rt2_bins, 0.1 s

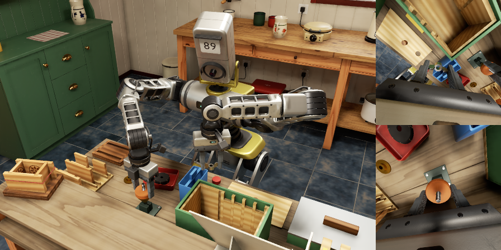R 515 16 902, 0 0 -100, 0 100 0, 58. L 376 194 1002, 0 0 -100, 68 -74 0, 44. Base. Camera 1100 675 1687, -67 -53 -52, -61 79 -2

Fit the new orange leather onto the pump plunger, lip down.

0 128 128 128 128 128 128 90 128 128 128 128 128 128 177 128 128 128
